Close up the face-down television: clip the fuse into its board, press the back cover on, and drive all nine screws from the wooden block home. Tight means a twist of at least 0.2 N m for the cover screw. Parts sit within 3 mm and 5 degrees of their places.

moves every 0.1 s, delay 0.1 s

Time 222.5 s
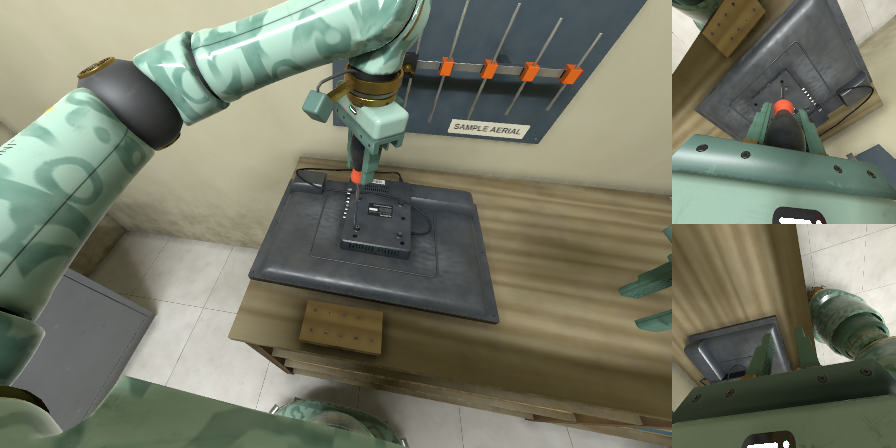C553 R592575270500600500480500402030e635535214 L508567323497600502444497583035e438528313 E511553

L478493460499444499500
L477497457499444499500
L477499457499444500500
L477501458499444501500
L478504459499444501500
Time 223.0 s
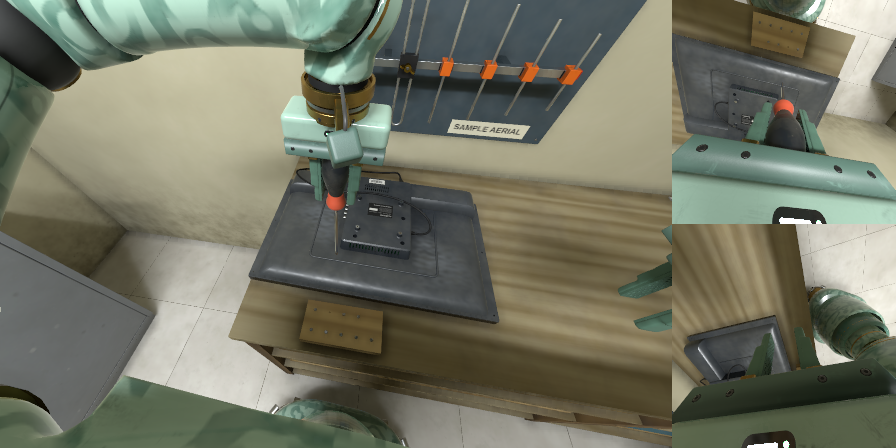C553 R592575270500600500480500402030e636535214 L497564302498600499400498497035e424511308 E511553

L480509463499444500500
L483515468499444500500e485489492
L489525479499445500500
L495531490499448500500
L499521496500467500500
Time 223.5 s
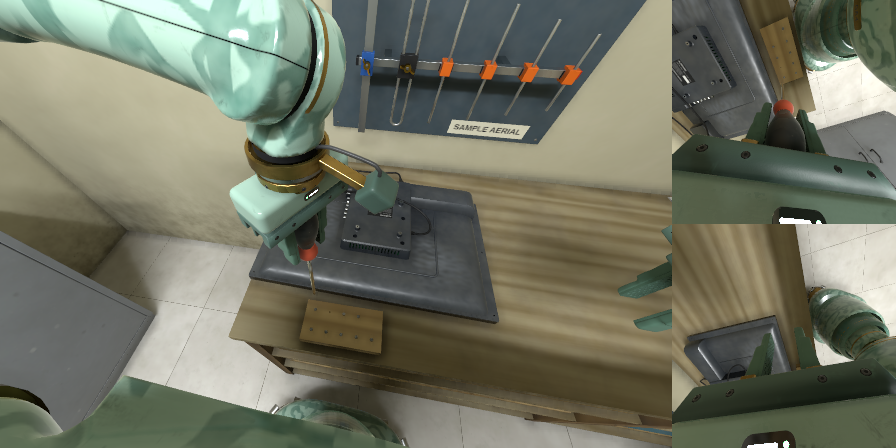C553 R592575270500600500480500402030e636535214 L488573287500600498448498415035e419505305 E511553

L500507498500487500500
hold
hold
hold
hold
L499507500
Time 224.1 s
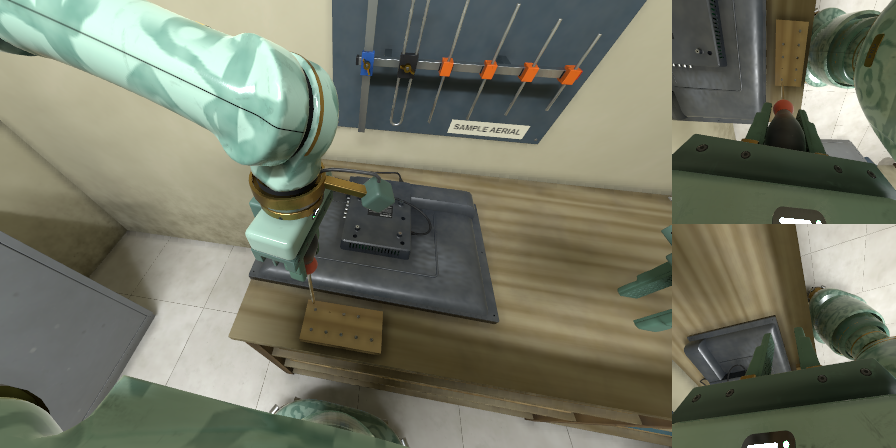C553 R592575270500600500480500402030e636535214 L488577287501600497466498406035e419505305 E511553

L500514500
L500517500
L500516500
L500512499
L500508499
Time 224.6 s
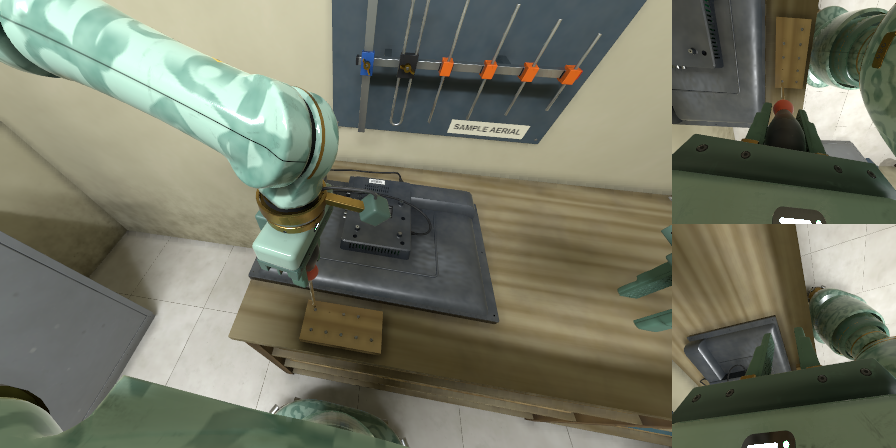C553 R592575270500600500480500402030e636535214 L488584287501600497466498406035e421510307 E511553

L500505499
L500504500
hold
L499500500
L499492499
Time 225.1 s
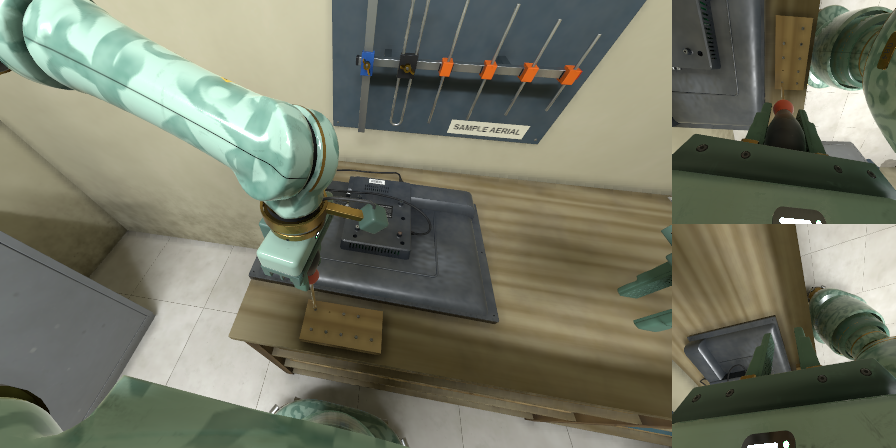C553 R592575270500600500480500402030e636535214 L488586287501600497466498406035e421511308 E511553

L499482498
L500472489
L499470481
L499479484
hold
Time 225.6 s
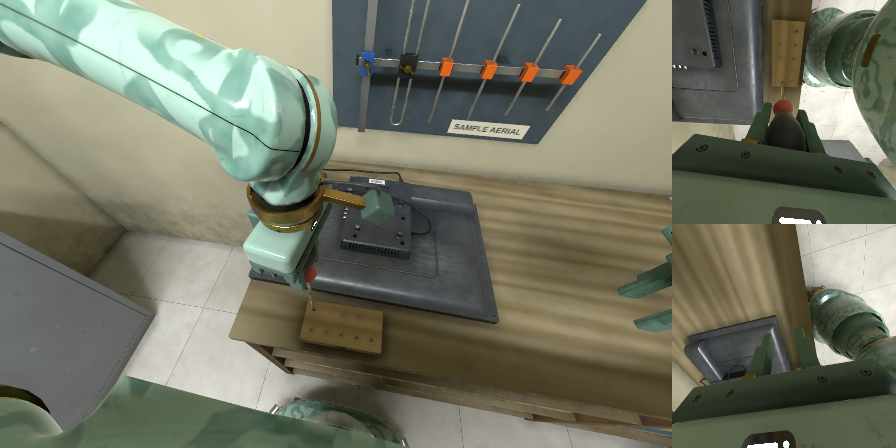C553 R592575270500600500480500402030e635535214 L488575282501600498466498406035e420502304 E511553

L500499499
hold
L500499500
L494499513500483500500
L486500532500460500500
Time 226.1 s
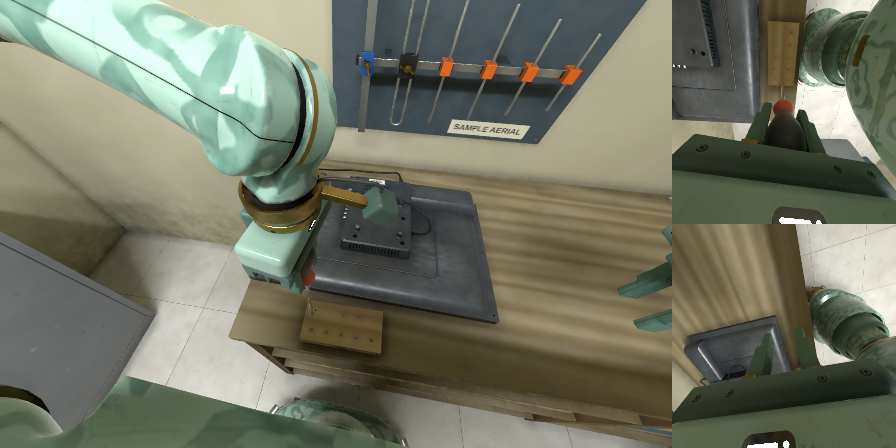C553 R592575270500600500480500402030e635535214 L488574282501600498468498405035e419502303 E511553

L480500544500445500500
L478501546501442500500
L478500546501441500500
L478500546501441500500
L478500546501441501500
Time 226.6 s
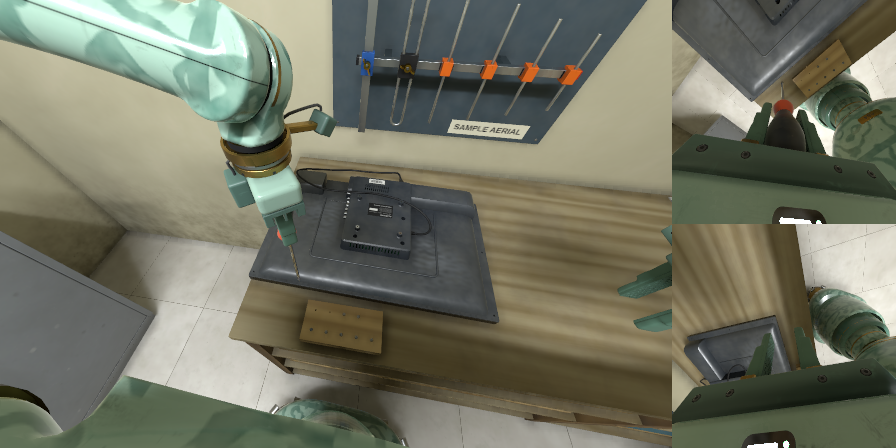C553 R592575270500600500480500402030e635535214 L478575304503600499561497421035e406500296 E511553

L477501547501441501500e492500495
L478500547501441501500e491509500
L478501547501440500500e491514503
L478501545501441500500e494515505
L478501545501441500500e499515507
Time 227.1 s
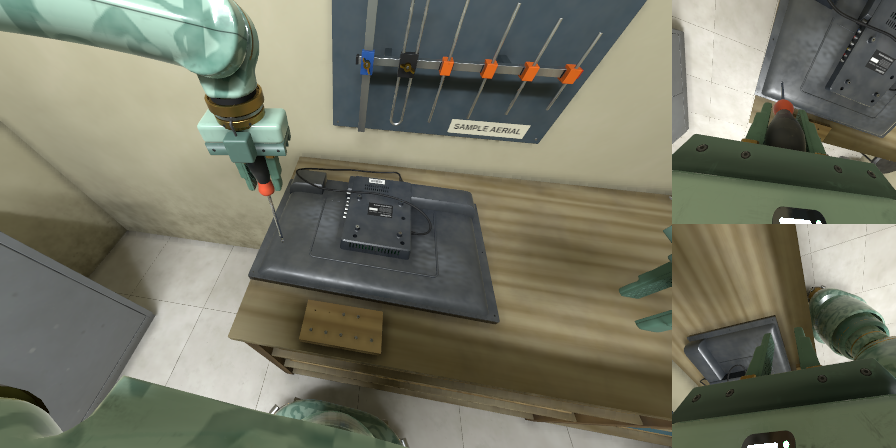C553 R592575270500600500480500402030e636535214 L466576328502600502599498516035e402504296 E511553

L480503542501441501500e502512507
L482505539500441501500
L486507528501441501500
L492508514501442500500
L497506506501458500500
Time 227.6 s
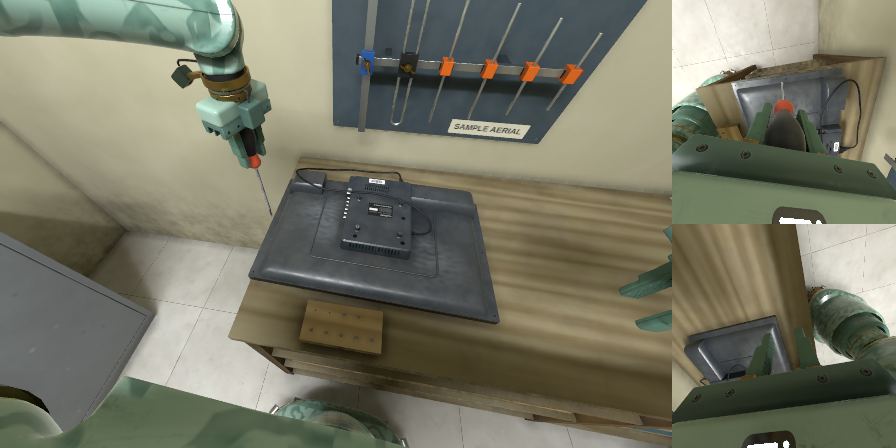C553 R592575270500600500480500402030e636535214 L457578347499600502533498594035e406505299 E511553

L500502501501482500500
hold
L500499499500500500500
hold
hold
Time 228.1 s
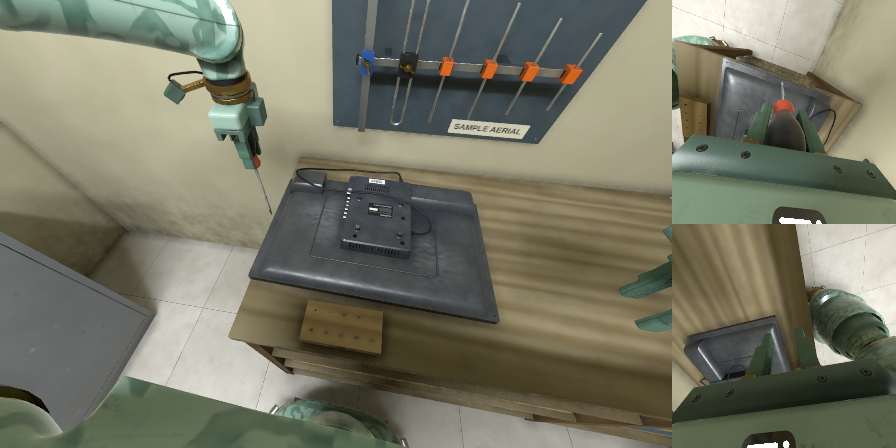C553 R592575270500600500480500402030e636535214 L457580348498600502507498600035e407504299 E511553

hold
L503504499
L506508499
L505508499
L501506499
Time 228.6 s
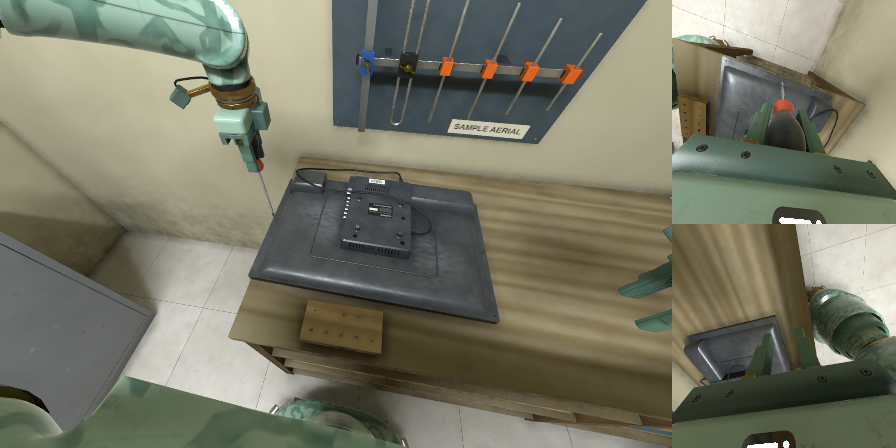C553 R592575270500600500480500402030e635535214 L459582348498600502507498600035e408505300 E511553

L499505499
L499504499
L500504500
L500503500
hold
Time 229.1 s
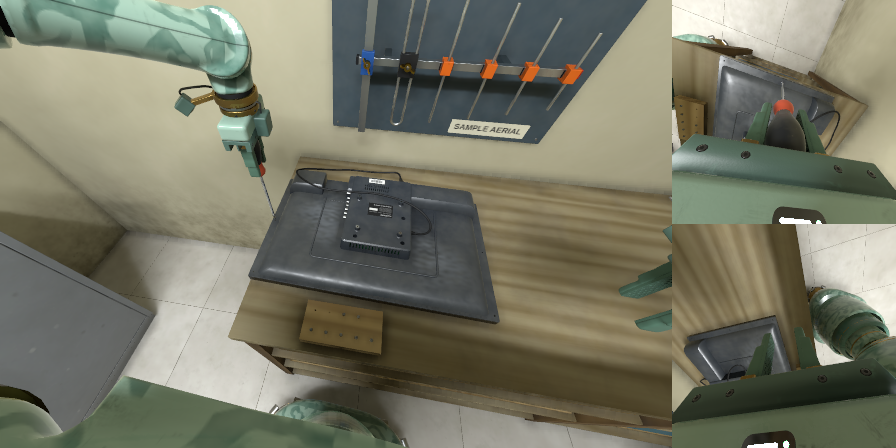C553 R592575270500600500480500402030e636535214 L459585348498600502507498600035e408506301 E511553

L500500499
hold
hold
hold
L500502499
